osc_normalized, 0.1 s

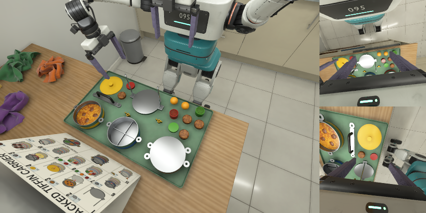R 416 -233 151, -3 23 -97, -100 -3 2, 128. L 304 24 296, 0 0 -100, 0 100 0, 128. Base. Camera 782 253 679, -42 -30 -85, -47 88 -7

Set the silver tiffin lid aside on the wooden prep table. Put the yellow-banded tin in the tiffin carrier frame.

[0.016, -0.031, -0.013, -0.070, -0.007, -0.007, -1.00, 0.000, 0.000, 0.000, 0.000, 0.000, 0.000, -1.00, 0.000, 0.000, 0.000]
